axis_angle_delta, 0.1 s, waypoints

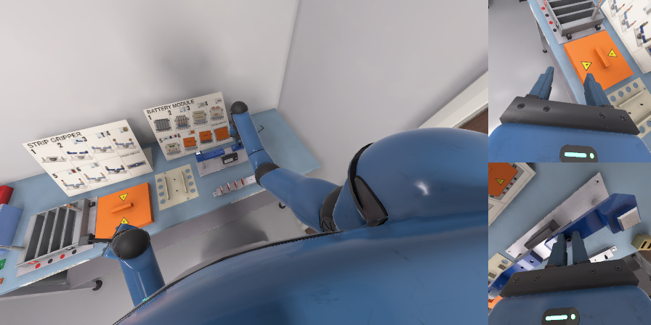R 638 -245 122, 0 0 -100, -45 -89 0, 15. L 364 352 180, 43 61 -67, 82 -57 0, 59. Base. Camera 95 -29 809, 51 -22 -83, -41 -91 0

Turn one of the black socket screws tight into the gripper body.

right position: 0.0 0.0 0.0; rotation: -0.01 0.12 0.99 0.8
left position: 0.0 0.1 0.0; rotation: 0.64 0.36 -0.67 0.6
base: 0.0 0.0 0.0
